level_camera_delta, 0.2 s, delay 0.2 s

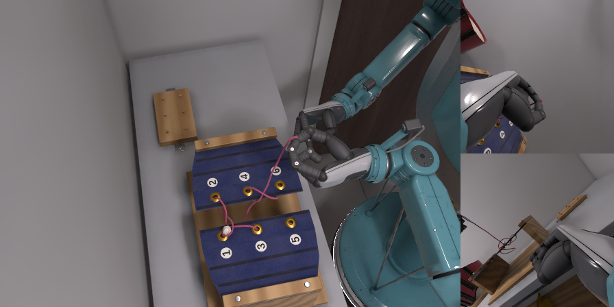R 153 862 539, -21 0 -98, -98 -1 21, 0, tips 21 44 80, 18 47 124, 6 44 74. L 81 634 414, -80 -23 55, 57 0 82, 0, tips 18 -39 107, 19 -50 108, 7 -45 63. Base. Camera 1674, -2 85 52, 100 3 0

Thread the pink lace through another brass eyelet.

R500500500t500500500i500501500m500500500 L445432531504507505500t502484489i504515488m500500500 B500500500
